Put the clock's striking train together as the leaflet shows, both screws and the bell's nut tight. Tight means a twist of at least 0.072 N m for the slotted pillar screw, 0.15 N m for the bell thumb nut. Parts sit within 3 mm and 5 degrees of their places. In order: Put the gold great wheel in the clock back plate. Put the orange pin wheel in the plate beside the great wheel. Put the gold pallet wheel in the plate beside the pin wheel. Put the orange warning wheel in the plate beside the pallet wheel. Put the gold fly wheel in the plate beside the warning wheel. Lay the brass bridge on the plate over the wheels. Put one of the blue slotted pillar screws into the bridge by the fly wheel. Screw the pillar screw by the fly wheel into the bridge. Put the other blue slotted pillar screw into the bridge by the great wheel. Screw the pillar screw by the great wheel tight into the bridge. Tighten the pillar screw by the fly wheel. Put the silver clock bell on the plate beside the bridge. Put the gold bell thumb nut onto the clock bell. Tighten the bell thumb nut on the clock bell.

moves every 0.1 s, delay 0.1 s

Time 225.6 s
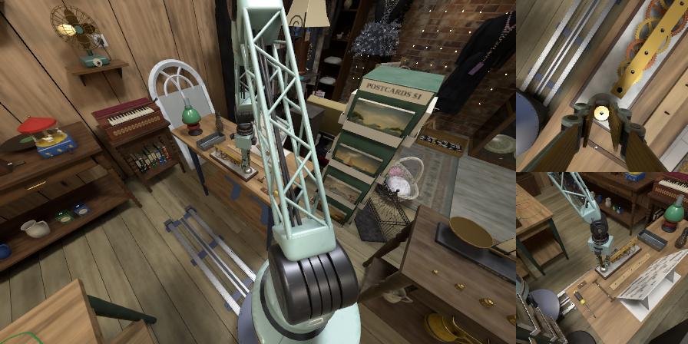C544 R482682450499600500534500594024e497494395

R500500502500542500500
R500500501501542501500
R500500501500542500500
R501500501500541500500
R501500501500542500500
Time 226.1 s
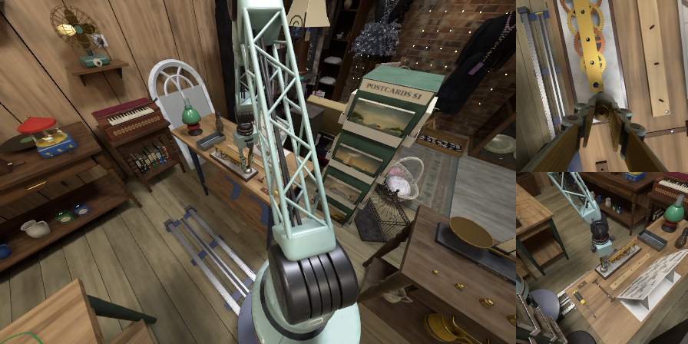C544 R483682451500600500591500542024e497494396

R501500500501542501500
R500500500500542501500
R500500500499542500500
R500500500499541500500
R500500499501541500500
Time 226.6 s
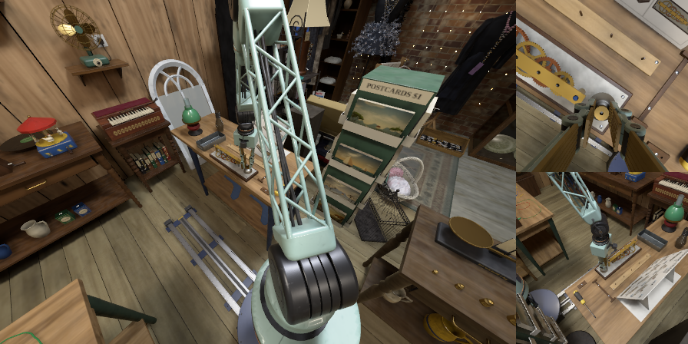C544 R484682451500600500594500466024e497494396

R500500499501542500500
R500500499500542501500
R500500499499541501500
R499500499500540501500
R499500499500540500500
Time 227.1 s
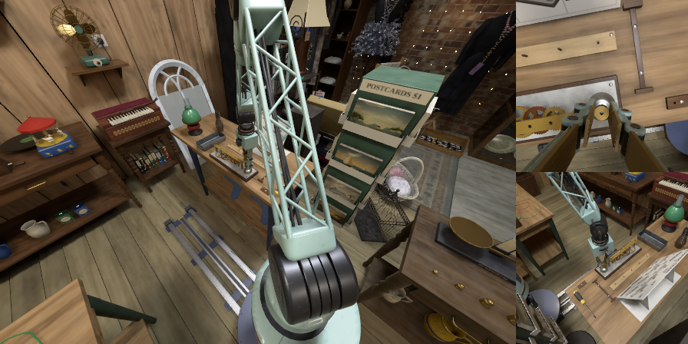C544 R484682450499600500543500410024e498494396

R500500499500540500500
R499500499500540501500
R499500499500540501500
R499500499500540500500
R499500499500540500500
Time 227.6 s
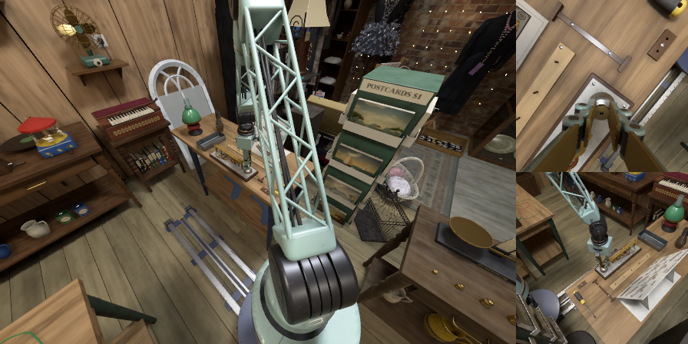C544 R484682450500600500469500405023e498494395

R499500499500540501500
R499500499500535501500
R499500500500520500500
hold
hold
